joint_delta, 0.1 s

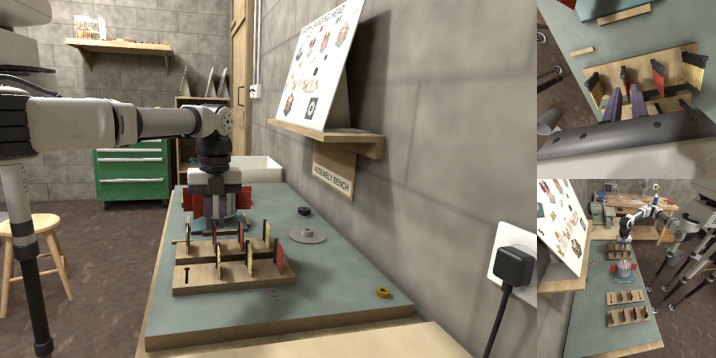R joints 74 93 -89 124 -87 89 -43, 633 -80 108, 0 0 -100, 100 7 0, 17. Torso joints 616. Base. Camera 632 -762 377, 17 96 -24, 99 -16 3

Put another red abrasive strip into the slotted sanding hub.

R499489478502479487503500 B500500500
